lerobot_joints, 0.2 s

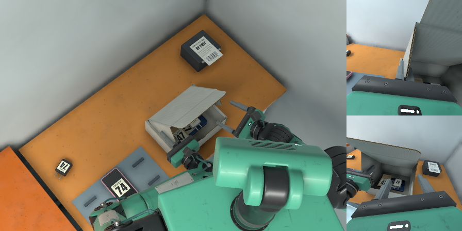R joints -20 35 -17 120 23 -21 -15, 463 -204 209, 80 45 -39, 57 -78 26, 74. L joints 23 6 -86 77 -55 -97 107, 496 5 122, 92 36 -15, 36 -93 -1, 2. Torso joints 931. Base. Camera -76 240 1629, 38 -17 -91, -34 -94 4
{"right_j1.pos": -20.5, "right_j2.pos": 35.1, "right_j3.pos": -17.3, "right_j4.pos": 120.3, "right_j5.pos": 22.9, "right_j6.pos": -20.9, "right_j7.pos": -15.3, "right_grip.pos": 67, "left_j1.pos": 22.9, "left_j2.pos": 6.3, "left_j3.pos": -86.2, "left_j4.pos": 77.2, "left_j5.pos": -54.8, "left_j6.pos": -97.2, "left_j7.pos": 107.2, "left_grip.pos": 2, "t1.pos": 930.7, "forward.pos": 0.0, "left.pos": 0.0, "turn_left.pos": 0.0}

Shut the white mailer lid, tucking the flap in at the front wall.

{"right_j1.pos": -18.1, "right_j2.pos": 42.9, "right_j3.pos": -21.4, "right_j4.pos": 126.0, "right_j5.pos": 22.4, "right_j6.pos": -24.1, "right_j7.pos": -19.0, "right_grip.pos": 67, "left_j1.pos": 22.9, "left_j2.pos": 6.3, "left_j3.pos": -86.2, "left_j4.pos": 77.2, "left_j5.pos": -54.7, "left_j6.pos": -97.0, "left_j7.pos": 107.3, "left_grip.pos": 0, "t1.pos": 930.6, "forward.pos": 0.0, "left.pos": -0.2, "turn_left.pos": 0.0}
